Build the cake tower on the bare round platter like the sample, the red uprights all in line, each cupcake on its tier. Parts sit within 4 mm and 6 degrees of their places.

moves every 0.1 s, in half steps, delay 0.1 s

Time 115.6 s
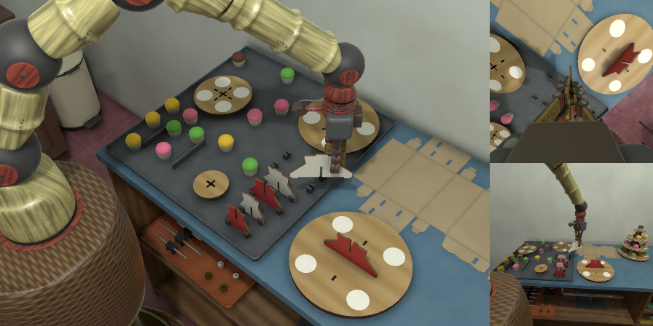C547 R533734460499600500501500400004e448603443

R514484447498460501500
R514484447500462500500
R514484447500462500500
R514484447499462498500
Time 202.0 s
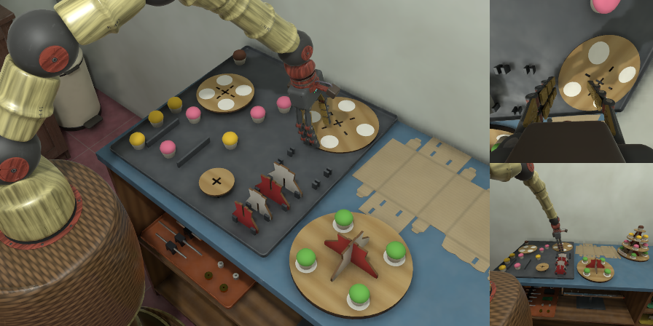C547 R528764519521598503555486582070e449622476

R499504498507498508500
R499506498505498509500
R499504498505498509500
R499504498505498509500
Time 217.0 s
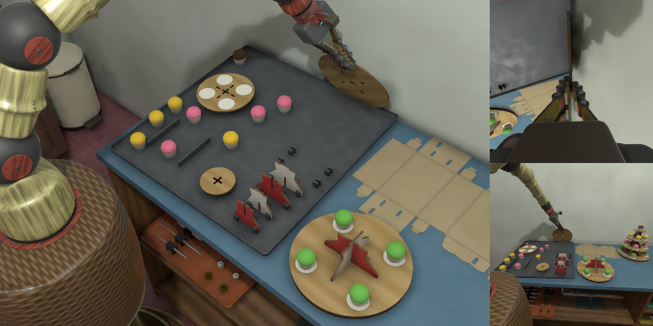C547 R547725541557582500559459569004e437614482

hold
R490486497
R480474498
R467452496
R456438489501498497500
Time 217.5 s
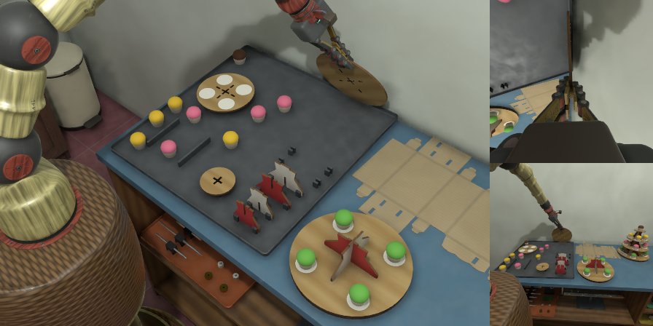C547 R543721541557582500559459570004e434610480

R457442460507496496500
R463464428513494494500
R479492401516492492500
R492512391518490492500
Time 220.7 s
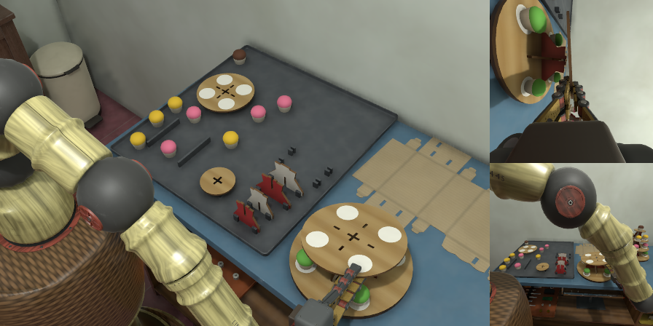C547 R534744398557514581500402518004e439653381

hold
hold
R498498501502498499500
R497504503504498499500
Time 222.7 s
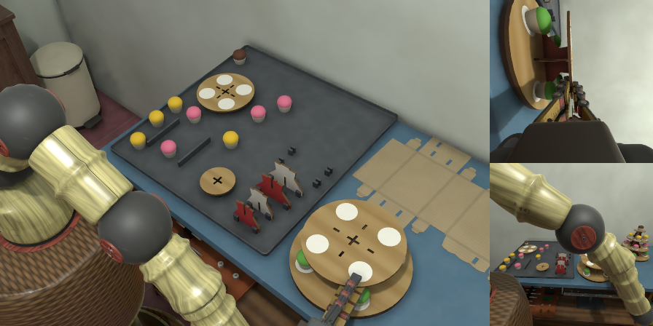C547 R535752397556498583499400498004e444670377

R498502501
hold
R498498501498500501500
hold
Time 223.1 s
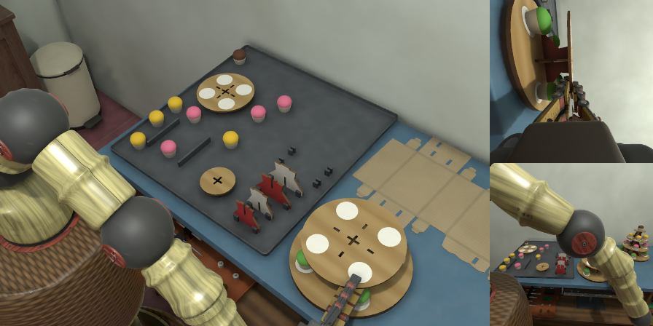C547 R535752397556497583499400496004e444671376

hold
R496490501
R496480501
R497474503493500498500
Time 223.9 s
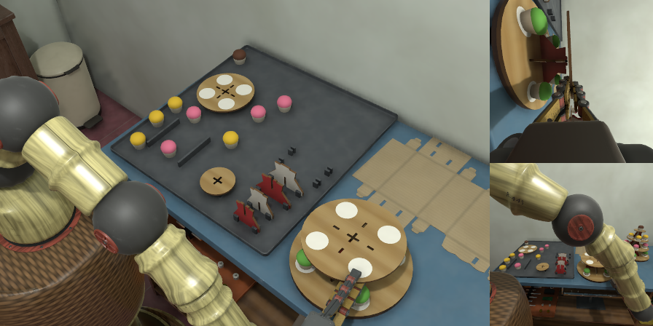C547 R534747398556505583500400506004e442662378

R497478503489500498500
R497480503489500499500
R497484503491500499500
hold
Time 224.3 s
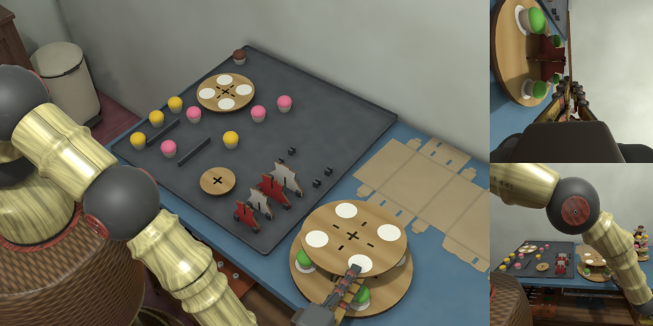C547 R534744398556511582499401515004e440655380

hold
hold
hold
hold
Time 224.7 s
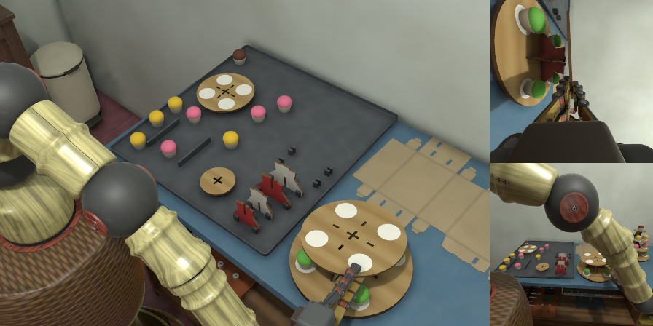C547 R534744398556511582498401515004e440655380

hold
R496494501
hold
R496494501
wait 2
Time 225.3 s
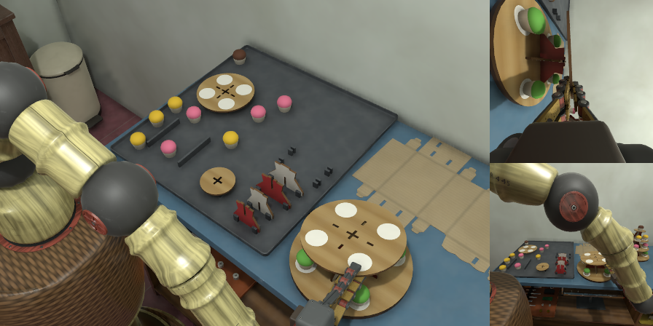C547 R534744399556511582498401515004e440655380

R498496501
R498500501500500500500
R496506501498502501500
R496508499
R496506499
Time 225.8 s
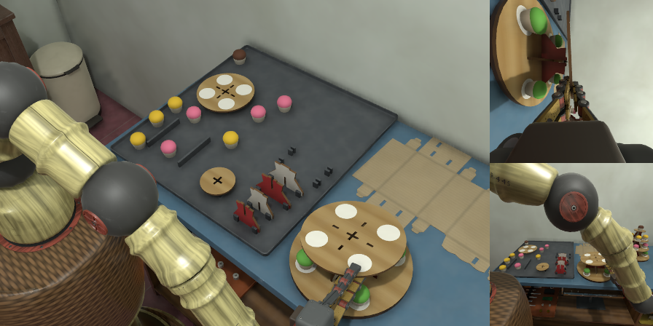C547 R534746399557513581499401516004e440655381

R497502497
R498500494
R499496490500500500500
R496496489
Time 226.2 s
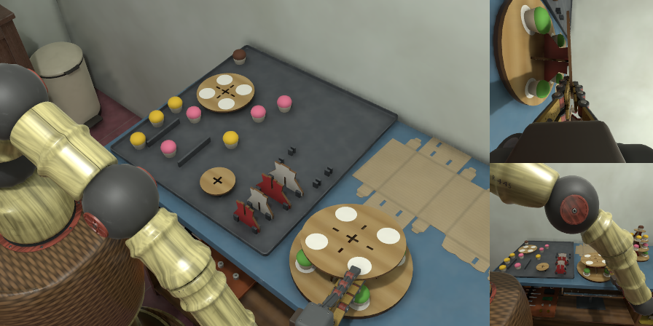C547 R534747398557513581499401516004e440656380

R497498491
R497502499504500501500
R499508503509500501500
R497514505515500501500
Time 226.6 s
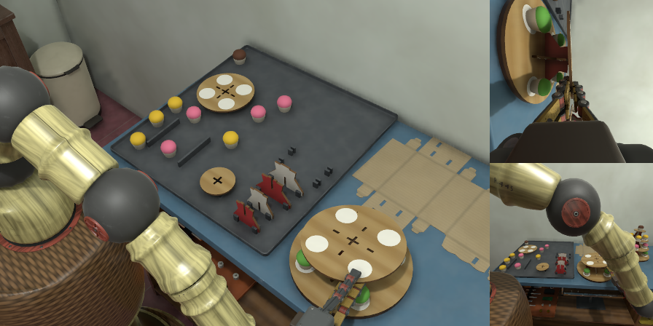C547 R534748397556511582500401513004e441658379

R497516503517500501500
R497516503519502500500
R498512501515502499500
R496508501510500499500
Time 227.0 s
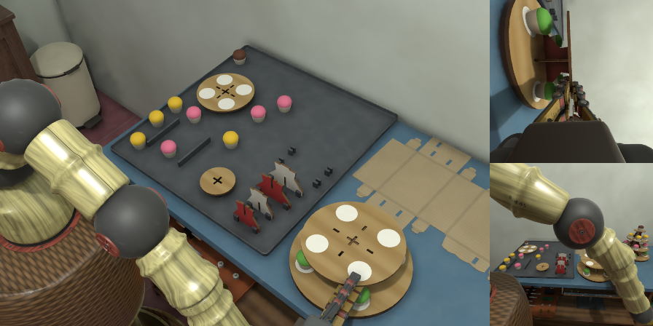C547 R534752397557501582500400501004e443667377

R497502499506500500500
hold
hold
hold
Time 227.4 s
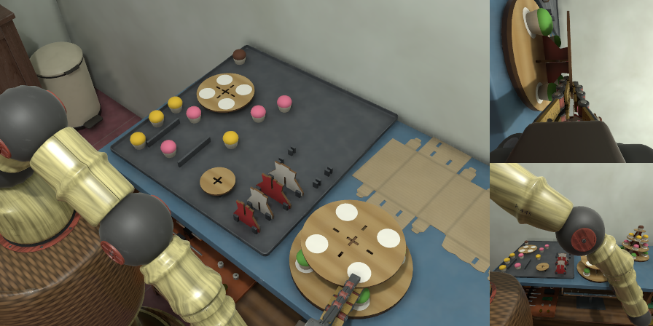C547 R534752397557499582500400498004e444669377

R498496501498500501510
hold
R498496501500500500500
hold
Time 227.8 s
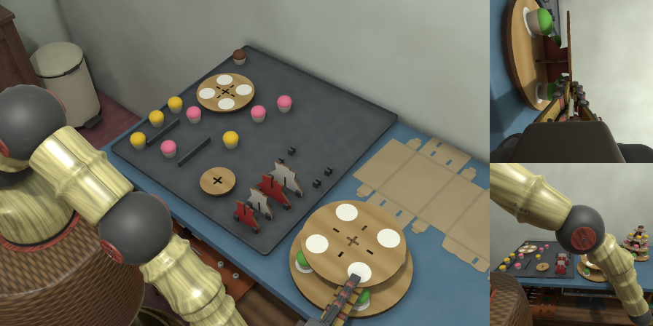C547 R534752397557500583501400499008e444668377

hold
hold
hold
hold
R490496491
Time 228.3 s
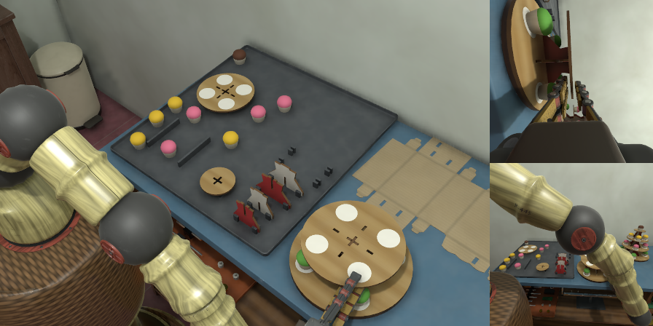C547 R534752397557499582501400499016e444669377

R483496480
R474496467
R469496458
R471496463
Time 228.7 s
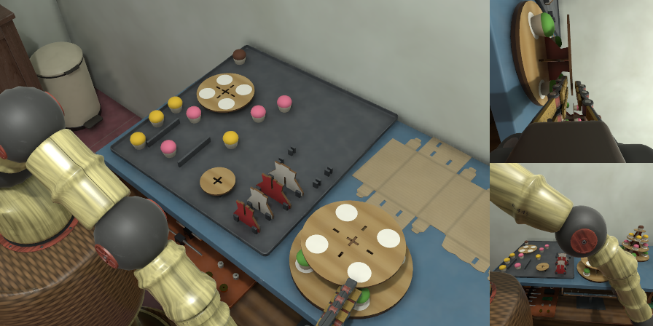C547 R530752391557499582501400499016e441669373

R478496474
hold
R495498497
hold
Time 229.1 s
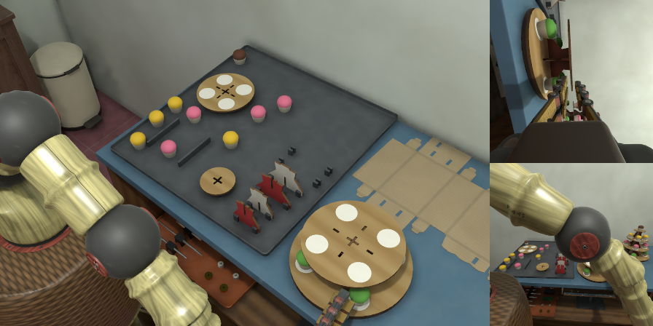C547 R528752388557499582501400499016e440669371

R497496499
hold
hold
hold
hold
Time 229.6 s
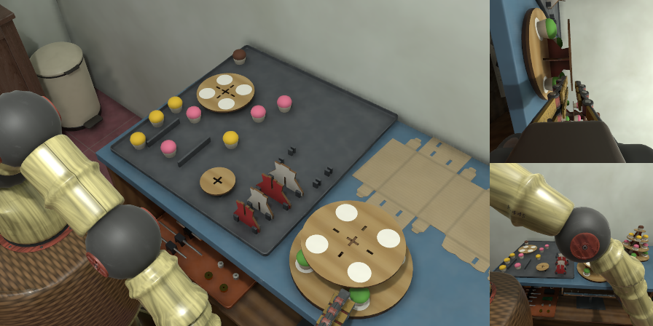C547 R528752388557499582501400499016e440669371

hold
R497484497
R495468497500502500506
R494446508492506503500
R494436525485512505500
R497440541477518508500
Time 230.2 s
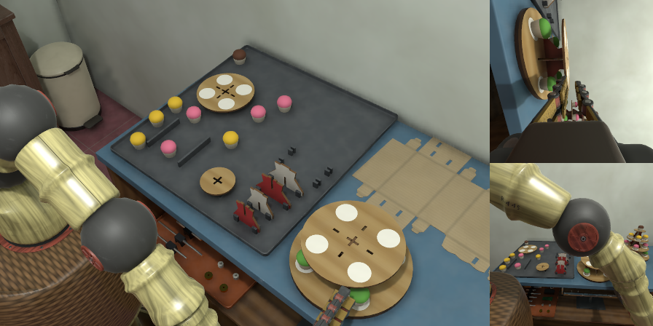C547 R528746388559503581502400502016e436656375

R497458552472520510500
R498466558470522510500
R500466555470522512500
R498468556470522512500
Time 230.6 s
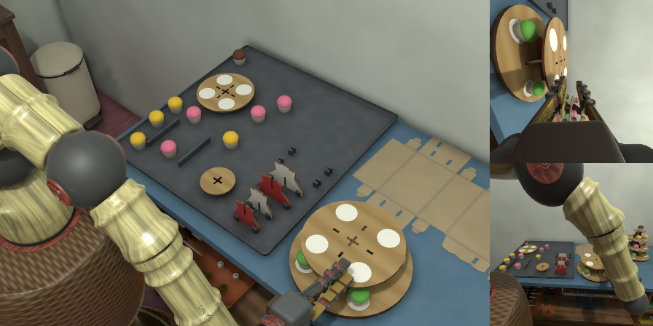C547 R527737399570522568510403521022e428634390

R498466556470522512500
R498468556470524512500
R498466556468524513500
R494468557468522513500
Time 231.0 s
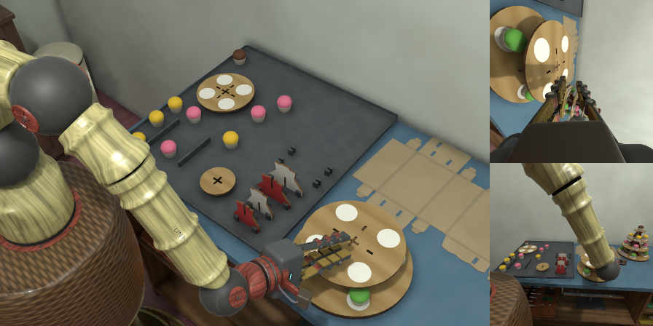C547 R528731410578541548524410538022e416617408

R493468559469520515500
R489474561470518519500
R486478564471518520500
R481482568472514522500
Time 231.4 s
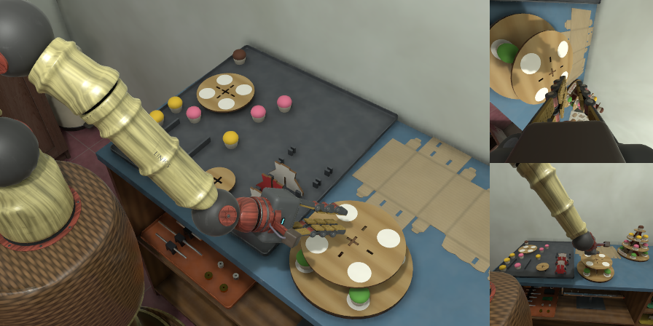C547 R526726423577558526540424552022e403607423

R475486570473512526500
R469492570475508532500
R466498568477504533500
R467504560483500531500
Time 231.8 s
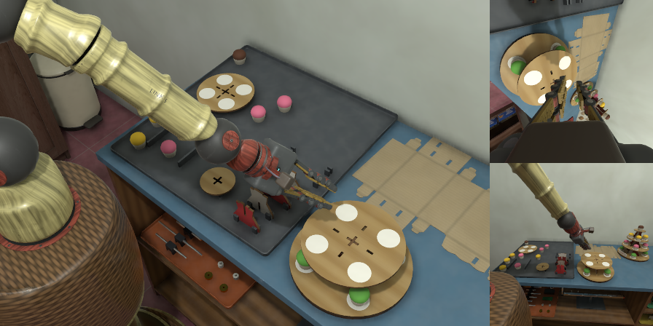C547 R521724438566575507557444561022e402596431

R471510550491498529500
R471514544493496528500
R467516541494494527500e566460526
R465520539496494527500
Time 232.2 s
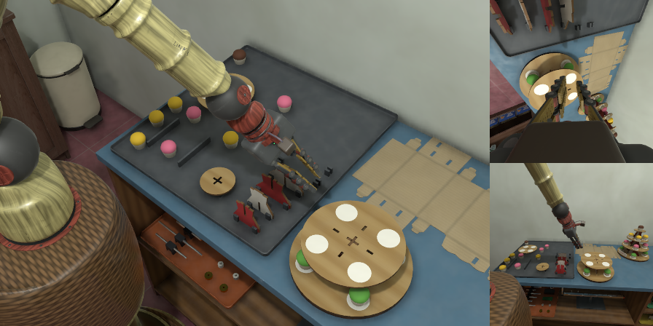C547 R515726448550587501565462565022e416583436

R458520544500492530500e540494524
R454524551499490534500
R455526553498490537500
R452528557498490539500
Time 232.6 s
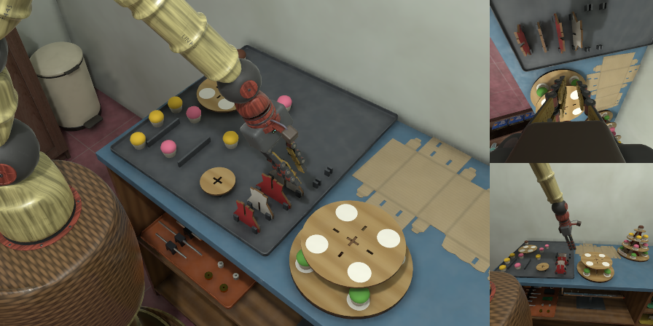C547 R507730458530595501568478570022e422583441

R454528556498490539500
R457538548499492534500
R465548539499492528500
R480548522499496517500
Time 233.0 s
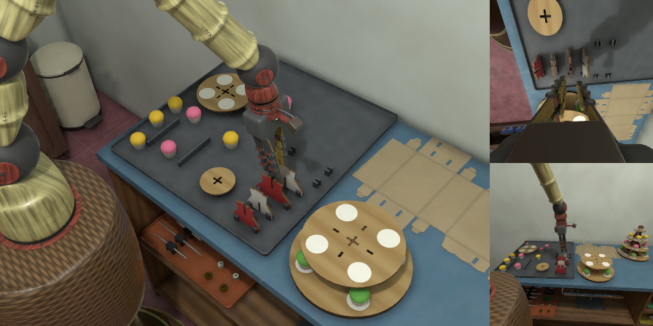C547 R497738469505600500567496575022e431588448

R492536507
R497516499
hold
R497496499
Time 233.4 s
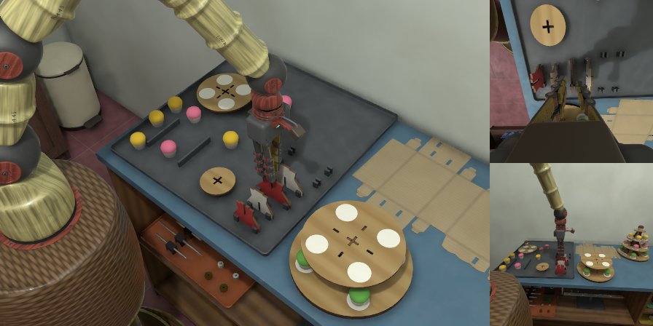C547 R496744471500600500566500575022e435591449

hold
hold
hold
R500498500
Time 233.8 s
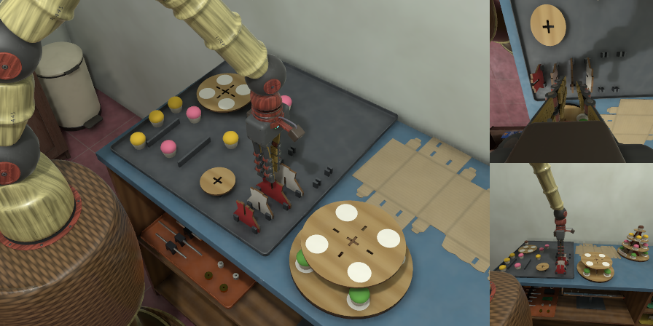C547 R496744471500600500566500575022e435591449

hold
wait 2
R498506501
R501518502500498500500
R501536502
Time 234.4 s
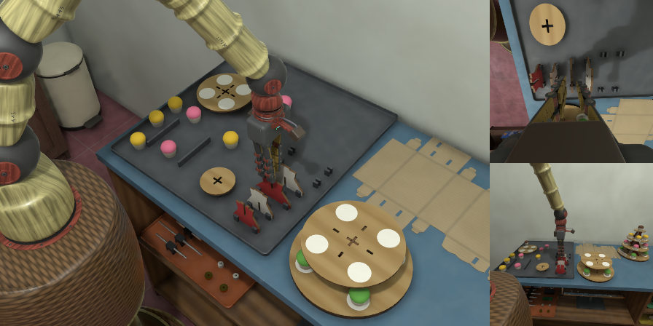C547 R496746471500600500566500575022e436593450

R501548502
R497558499
R497556499
R497542499
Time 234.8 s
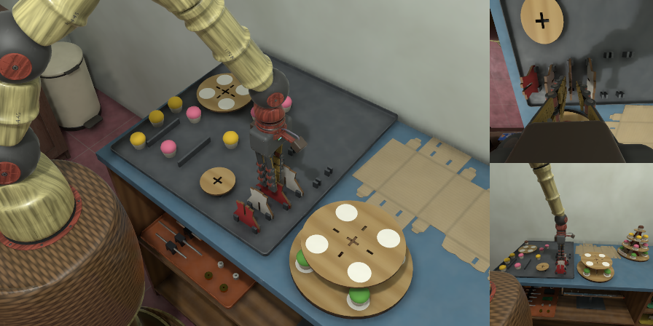C547 R497757471499600500565501576022e443600452

R496524501
R496510499
R496500499
hold
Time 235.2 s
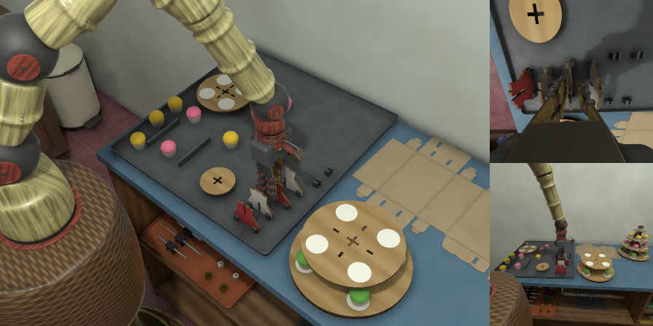C547 R497762471500600500565500576022e445602453

R498496501502500499478
hold
R497496499500500500500
hold
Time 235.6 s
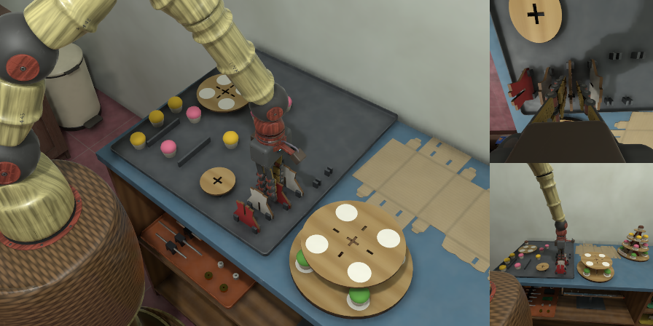C547 R497762471500600501565500576022e445602452

R498496501
hold
hold
hold
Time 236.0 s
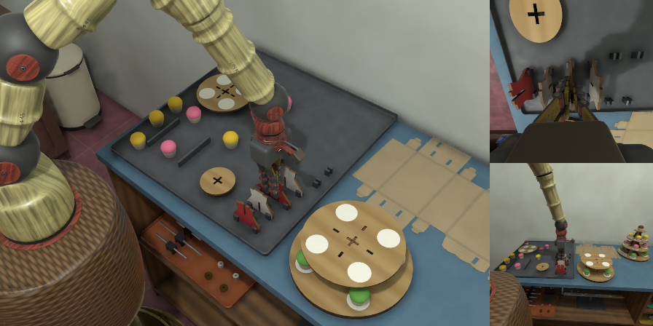C547 R497762471500600500565500576005e445602453

hold
hold
R498484501
R498470501
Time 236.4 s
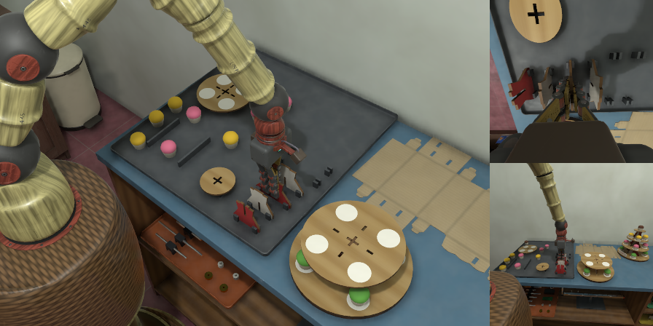C547 R497761471500600500565500576004e445602452

R497452499
R497442499
R497426499
R499412498
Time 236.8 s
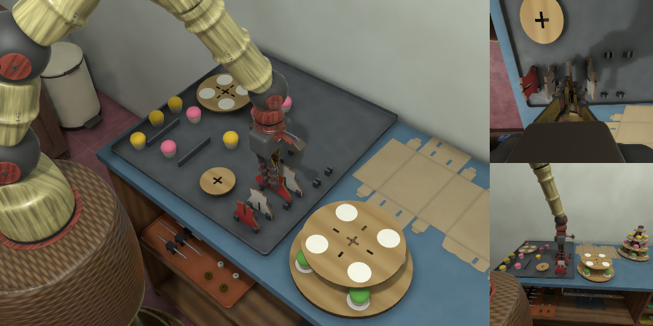C547 R497750471500600500565499576004e438595450

R506396492498500501500
R515392482497502503500
R535406461496502506500
R555430439492500509500
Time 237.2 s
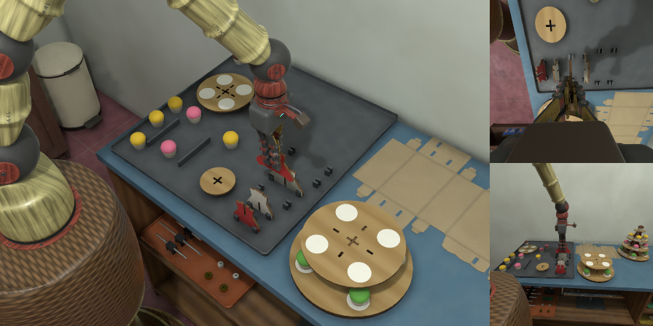C547 R500730467499600499566501575004e430586445

R570462421489500510500
R579484414487502511500
R580498412487502511500
R580498412488502508500
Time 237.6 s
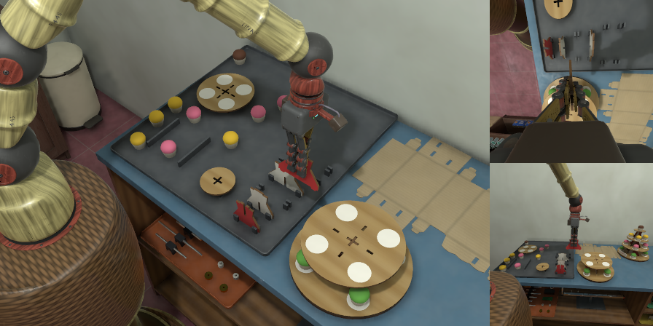C547 R516725451491599492566512574004e440592441

R575498411488500508500
R576498413488500508500
R571500417488500508500
R565500425487502506500
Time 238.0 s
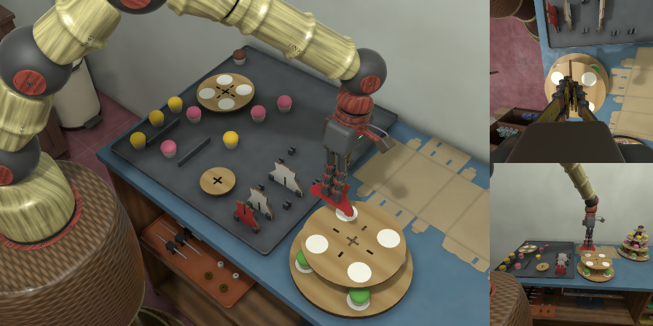C547 R532725433484597485565522573004e453602435

R547500446491500505500
R528498465494500502500
R511498483
hold
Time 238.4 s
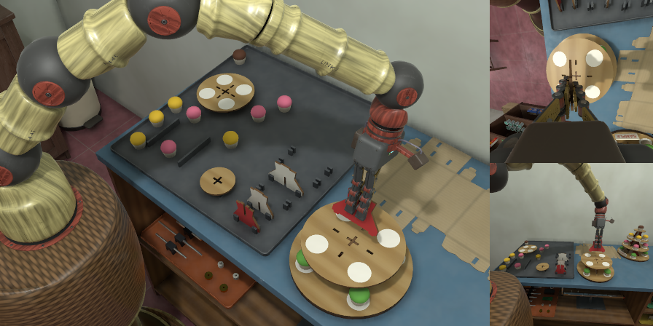C547 R540726425481596481565527572004e459608433

hold
hold
R497506499
R497514499
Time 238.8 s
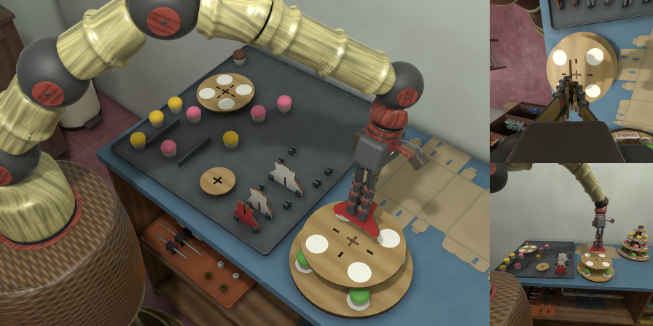C547 R540726425482596481565527572004e459608433

R497528499
R498538501
R496546501
R496546501497500499500
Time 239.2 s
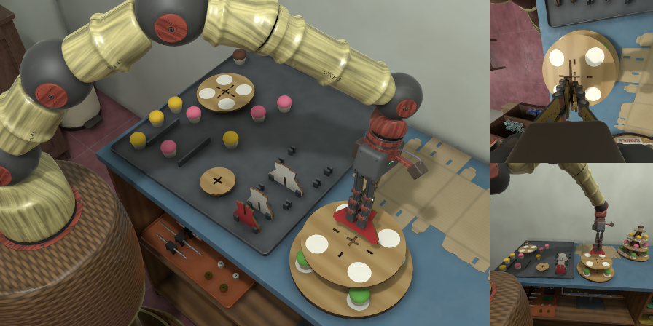C547 R540734425481596481565527571004e462612433

R497534499
R496520499
R496510501
R496506501
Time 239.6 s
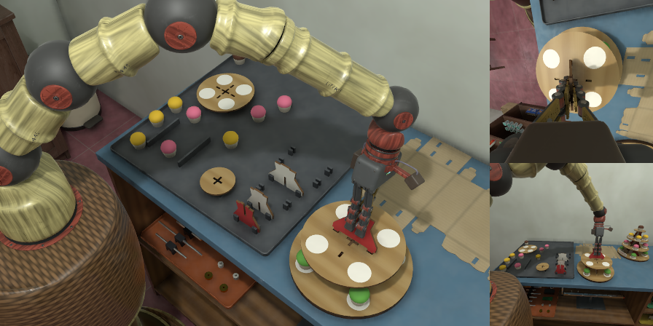C547 R540740425482596479565527571004e464615433

R498502501
R501500502
R501498504503500497500
R499496503508500493500
